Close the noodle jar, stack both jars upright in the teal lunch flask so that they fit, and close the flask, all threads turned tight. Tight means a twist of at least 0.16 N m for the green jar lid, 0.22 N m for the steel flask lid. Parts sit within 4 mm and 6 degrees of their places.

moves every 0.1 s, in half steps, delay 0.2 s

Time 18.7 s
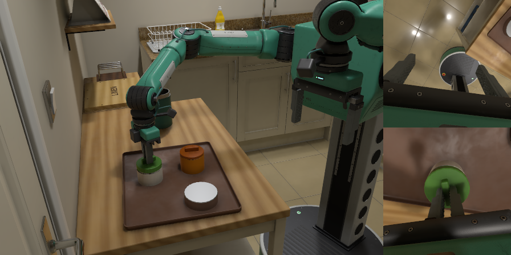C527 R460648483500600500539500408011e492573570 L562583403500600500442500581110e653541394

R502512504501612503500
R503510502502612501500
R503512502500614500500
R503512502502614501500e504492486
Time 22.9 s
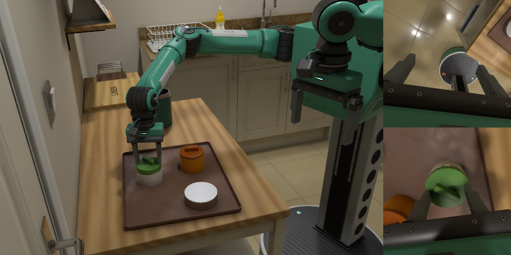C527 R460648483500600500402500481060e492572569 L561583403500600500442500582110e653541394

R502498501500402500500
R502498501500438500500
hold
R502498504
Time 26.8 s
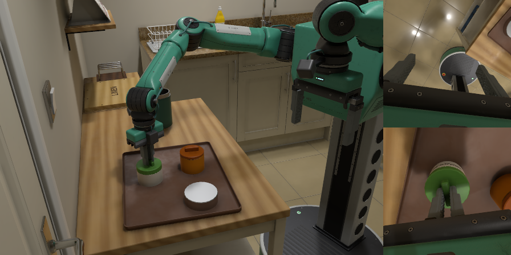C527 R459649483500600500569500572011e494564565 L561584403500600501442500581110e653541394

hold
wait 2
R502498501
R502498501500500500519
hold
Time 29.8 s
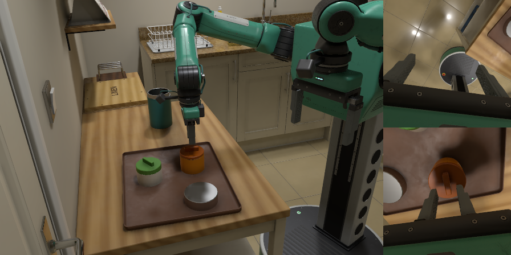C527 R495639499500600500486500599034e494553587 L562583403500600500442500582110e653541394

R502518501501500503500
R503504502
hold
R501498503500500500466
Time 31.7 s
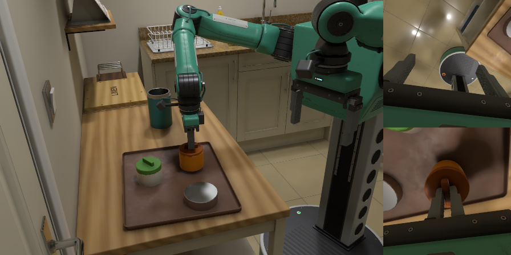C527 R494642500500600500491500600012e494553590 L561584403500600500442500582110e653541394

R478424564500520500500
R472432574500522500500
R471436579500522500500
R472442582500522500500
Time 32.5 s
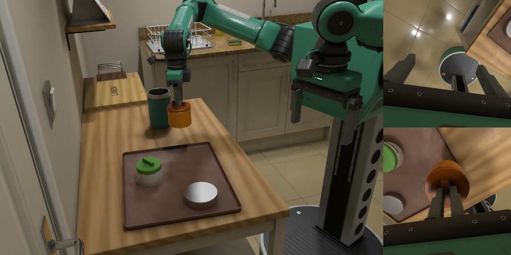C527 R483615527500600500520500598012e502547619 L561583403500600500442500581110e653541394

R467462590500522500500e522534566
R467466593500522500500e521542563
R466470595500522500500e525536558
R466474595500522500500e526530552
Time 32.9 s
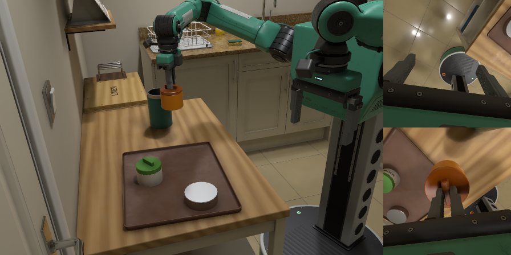C527 R475606548500600500538500592012e509554638 L561584403500600500442500581110e653541394

R465480596502522501500e527530550
R465486594502522501500e524532544
R466492592502522501500e523532538
R471500583500520500500e520530532
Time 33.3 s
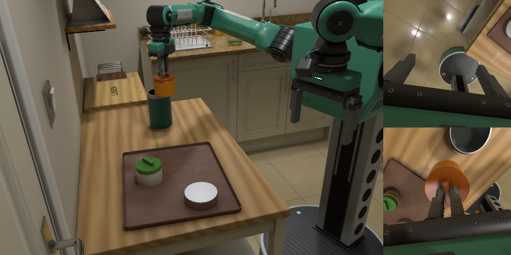C527 R467601569500600500553500585012e515562650 L561583403500600500442500582110e653541394

R474504571500516500500e517526525
R480508554502512501500e513518517
R488508537502508501500
R495502518
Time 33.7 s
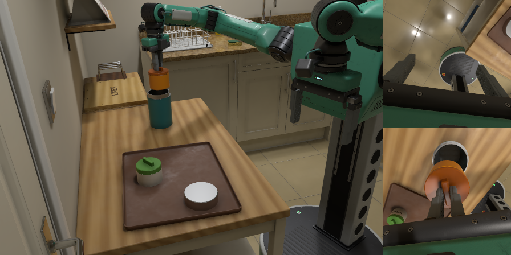C527 R460602586500600500564500577012e520568657 L561583403500600500442500581110e653541394

R501498506500502500500
hold
hold
hold
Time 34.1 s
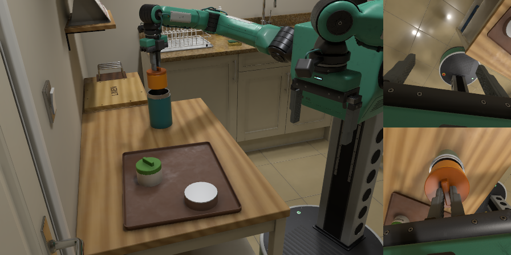C527 R459604589500600500566500575012e520569658 L561583403500600500442500582110e653541394

hold
R507494497
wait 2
R503494499
hold
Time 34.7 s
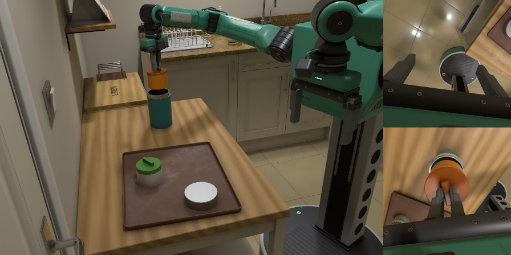C527 R459603589500600500566500575012e520569658 L561583403500600500442500582110e653541394

R503496499
R504512498502500501500
R504530498
R503538499
R502534501
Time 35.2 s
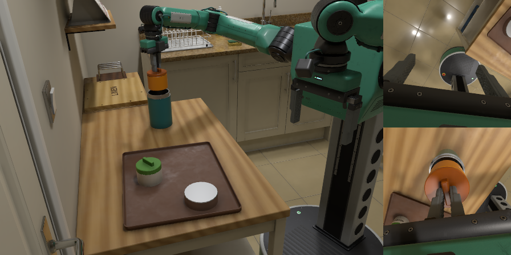C527 R459607589500600501566500575012e520570658 L561583403500600500442500581110e653541394

R503534499
R504534498
R504534500
R504534500
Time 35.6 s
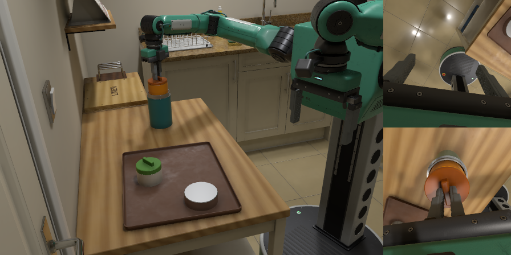C527 R459616589500600501566500575012e521572659 L561583403500600500442500582110e653541394

R504542500
R503550499
R503562499
R503572499
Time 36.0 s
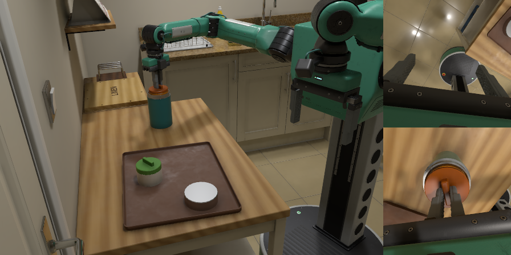C527 R459626589500600501566500575012e521575659 L561583403500600500442500582110e653541394

R504570500
R504558500
R503542502
R503530499502500501517
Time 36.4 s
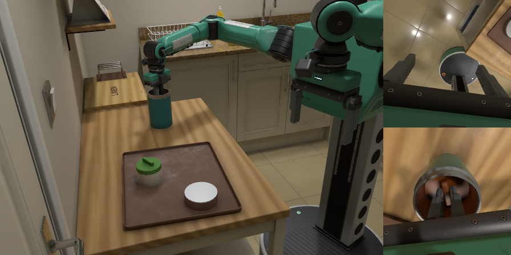C527 R459640589500600501566500575012e521577659 L561583403500600500442500581110e653541394

R503514499
hold
hold
hold
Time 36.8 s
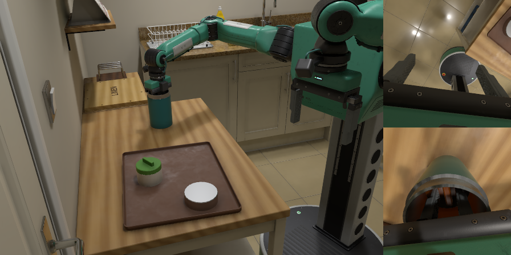C527 R459646589500600501566499575029e520577659 L561583403500600500442500582110e653541394

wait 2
R503474499
R503450499
R503430499
R503422499500502500500
R502424497
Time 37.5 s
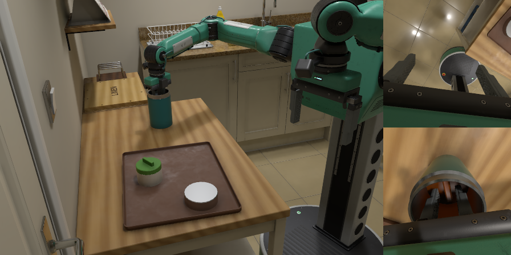C527 R459639589499600501566499575029e521577659 L561583403500600500442500581110e653541394

R504436490
R502450471
R502464449
R502478426
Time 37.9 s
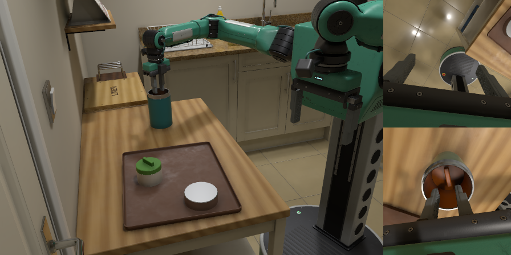C527 R459626588499600501567500575029e521575659 L561583403500600500442500581110e653541394

R504490408500502500512
R502498400
R503504398
R503510398
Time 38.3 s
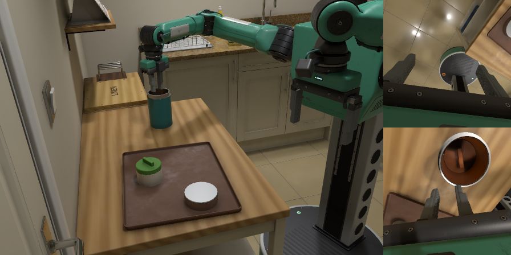C527 R459621570499600501567499574039e510567646 L561583403500600500442500581110e653541394

R502514400498502499500e458470417
R502516400
R502516400
R504518401499500502500
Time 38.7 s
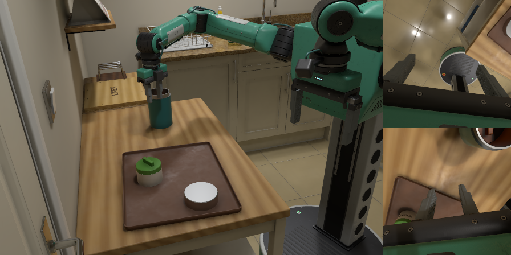C527 R459624551500600501568499574041e503562633 L561583403500600500442500582110e653541394

R504518401
R503520402499502502500
R501522401
R501522401e483502399
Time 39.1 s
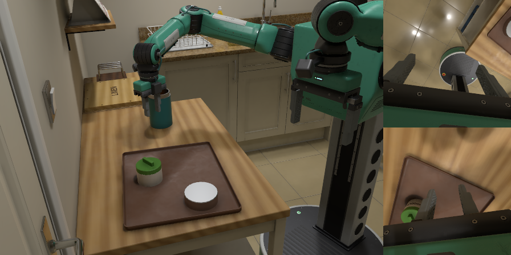C527 R460629526500600501568499573041e495560609 L561583403500600500442500582110e653541394

R501522401
R503520402
R503520405497502501500
R502518414
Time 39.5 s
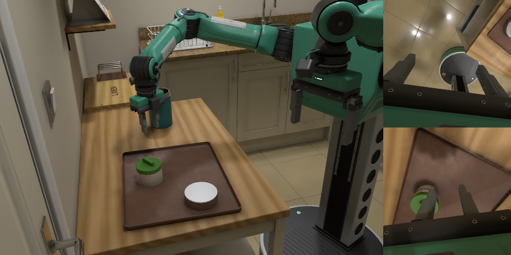C527 R460633507500600501569499573041e493560593 L561584403500600500442500582110e653541394

R501516427
R502510444
R503506462
R502502482
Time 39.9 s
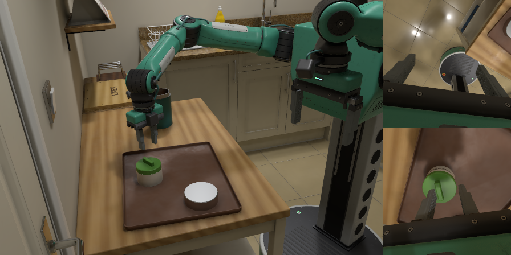C527 R460638486500600500569500572041e493565572 L561584403500600500442500582110e653541394

R499500497
hold
hold
hold
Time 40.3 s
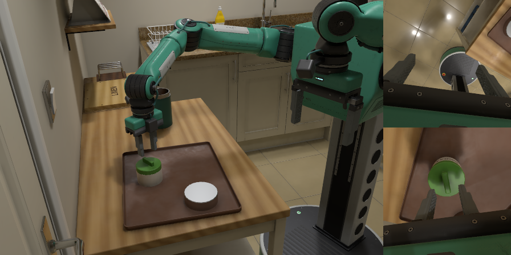C527 R460639482500600500569500572041e493565569 L561584403500600500442500582110e653541394

hold
R501498503
R500498504
hold
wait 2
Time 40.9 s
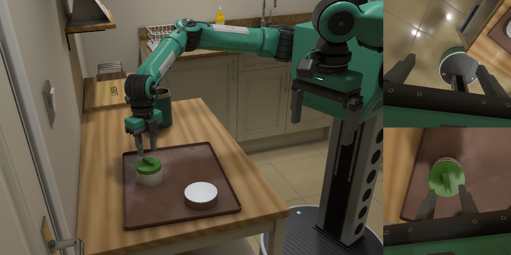C527 R460639483500600500569500572041e493565569 L561584403500600500442500581110e653541394

R502514501500502500493
R502528501
R501536503
R501536503
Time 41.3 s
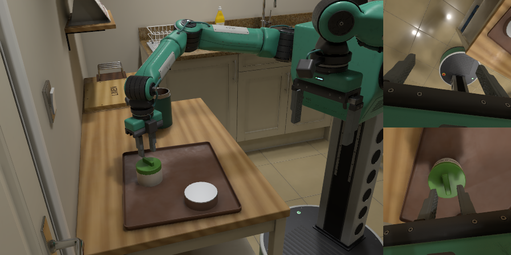C527 R460641483500600500570500571034e493566569 L562583403500600500442500581110e653541394

R502530501
R502520501
R502510501
hold
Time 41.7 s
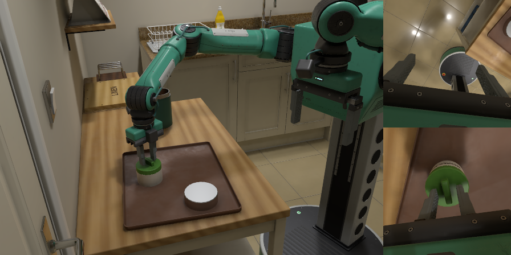C527 R460649483500600500570500571034e492570568 L561584403500600500442500582110e653541394

hold
R502498504500500500466
hold
hold
R502498501
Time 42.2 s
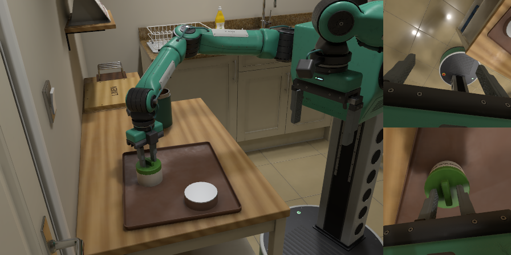C527 R460649483500600500570500571021e492571568 L561584403500600500442500582110e653541394

hold
hold
hold
R501474506500498500500
R501448513500496500500
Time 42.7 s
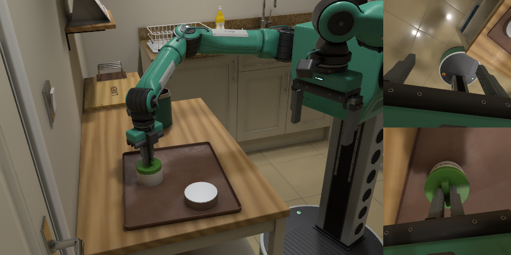C527 R460649483500600500570500571011e492571568 L561584403500600500442500581110e653541394

R501428529500494500500
R501420548500490500500e501458543
R502420568500488500500e501458562
R502424579500488500500e502464575
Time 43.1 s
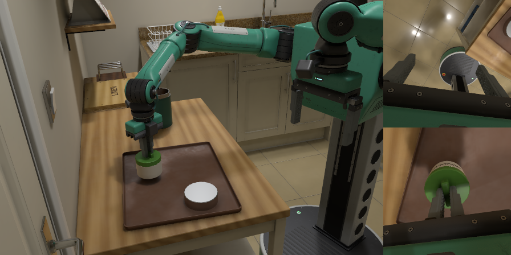C527 R460641485500600500568500573011e492566572 L561584403500600501442500582110e653541394

R501432588500488500500e505470581
R501438593501488498500
R502446598501488498500
R501450600500488500500
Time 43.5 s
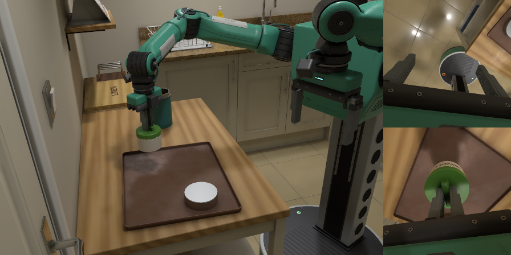C527 R460623504499600500560500580011e494556594 L561584403500600500442500581110e653541394

R502454601500488500500
R502456601501488498500
R501460603501488498500
R502464605500488500500
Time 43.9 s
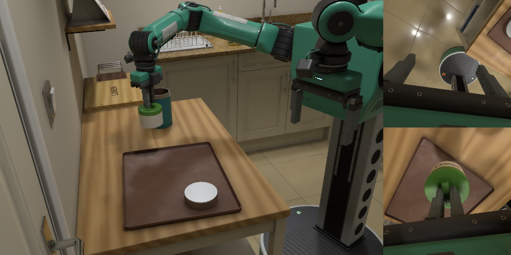C527 R459614522500600500554500584011e496555609 L561583403500600500442500581110e653541394

R501468607500488500500e531510581
R501470607502488501500e533512575
R503476608502488501500e534520574
R503480608500488500500e535528572
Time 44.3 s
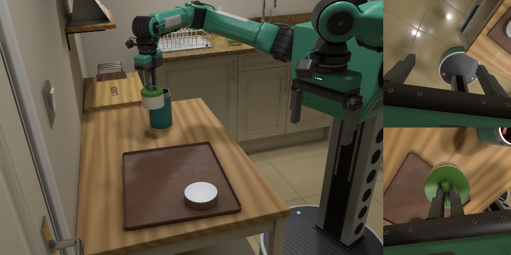C527 R459607545500600500546500589011e503557629 L561584403500600500442500581110e653541394

R503486608501488498500e537532568
R502492605501488498500e537534561
R501500595502490501500
R501506584502492501500
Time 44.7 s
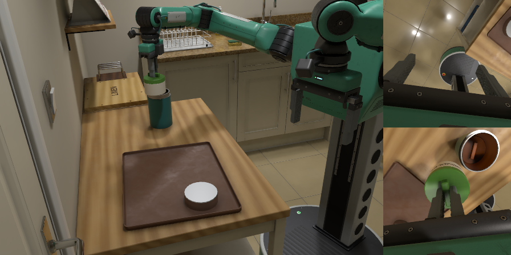C527 R459603571500600500536500593011e513565649 L561583403500600500442500582110e653541394

R503508563500494500500
R503508544500496500500
R502504523
hold
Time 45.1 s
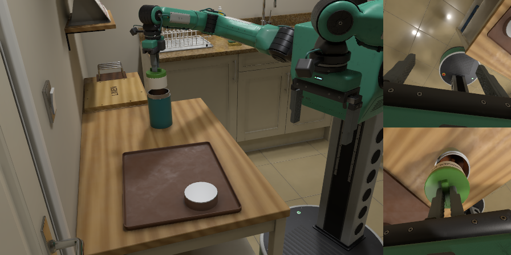C527 R459604586500600500531500595011e518571656 L561583403500600500442500581110e653541394

hold
R504496498
hold
R506496499500498500500
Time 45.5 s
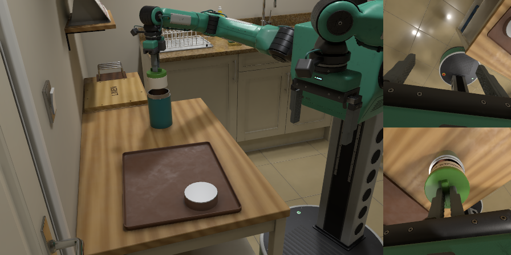C527 R459605589500600501530500595011e520572658 L561583403500600500442500581110e653541394

R507496497
R504496498500500500500
hold
R503496499
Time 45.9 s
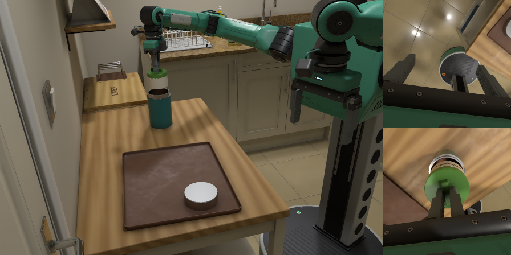C527 R459605589500600501530500596011e520572658 L561583403500600500442500582110e653541394

hold
R503506499
R503522499
R504534500
R504536500
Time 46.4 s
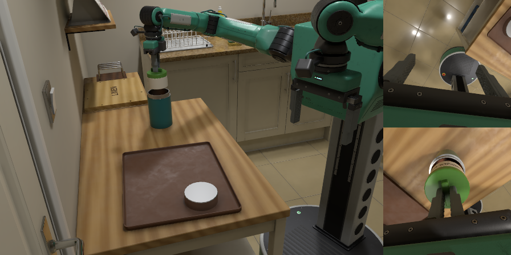C527 R459606589500600501530500595011e520572658 L561583403500600500442500582110e653541394

R503536499
R503534499
R503534499
R504534500
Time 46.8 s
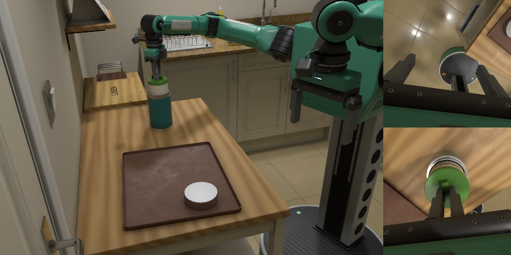C527 R459615589500600500530500595011e520575659 L561583403500600500442500581110e653541394

R504536500
R503540499
R503538499
R503530499
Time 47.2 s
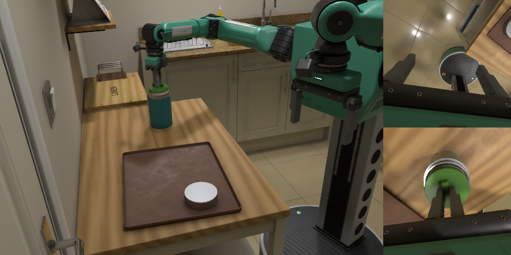C527 R459624589500600500530500595011e521577659 L561583403500600500442500581110e653541394

R504518500500500500517
R504506500
hold
hold
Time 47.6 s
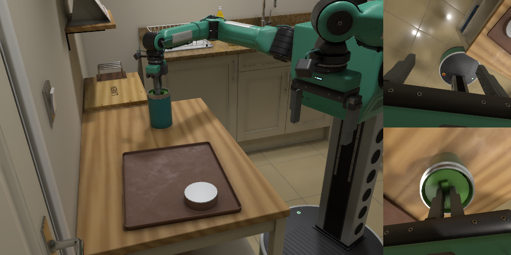C527 R459630589500600500530500595017e521578660 L561583403500600500442500581110e653541394

hold
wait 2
R504478498
R505460492500498500500
R510456473500496500500e486478484
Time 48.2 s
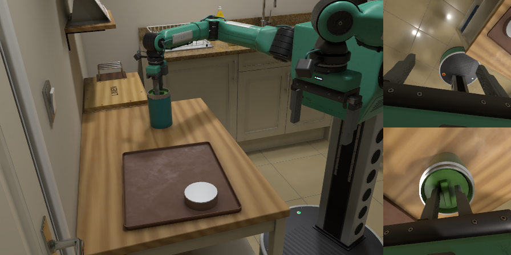C527 R459630589500600500530500595028e521578660 L561583403500600500442500581110e653541394

R517462451500494500500e477472473
R524472428499492502500e470466465
R530484412500492500540
R533494403500492500540
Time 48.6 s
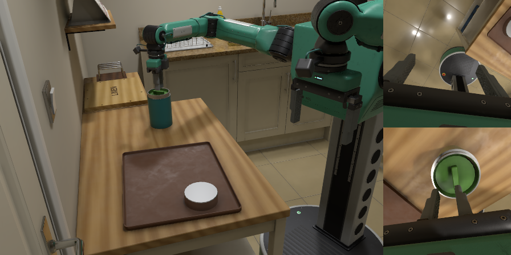C527 R462621579500600500526500597028e517572655 L561583403500600500442500581110e653541394

R534500398500492500540
R533506400500490500540
R533508400498490499539e459468429
R534510401497490501500e463466424
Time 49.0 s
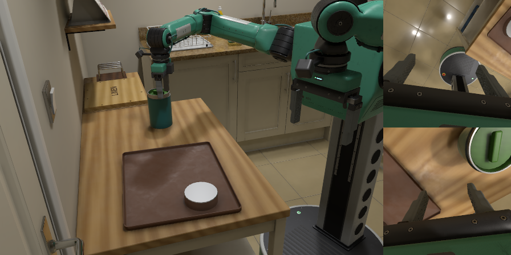C527 R469621558500600501519499598092e508566643 L561584403500600500442500582110e653541394

R534512401499490502500e463474420
R533516403500492500500e463480413
R531516402500492500500
R532518402497490501500
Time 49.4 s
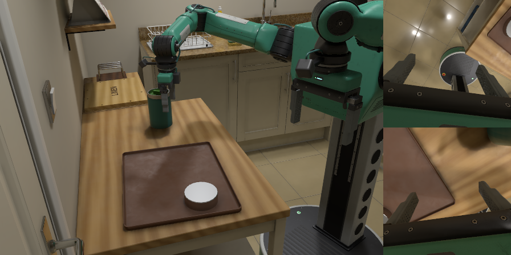C527 R475624539500600501513499599110e503561631 L561583403500600500442500581110e653541394

R533520403497490501500
R533522403500492500500
R532522404500490500500
R532524404498490499500e487500402
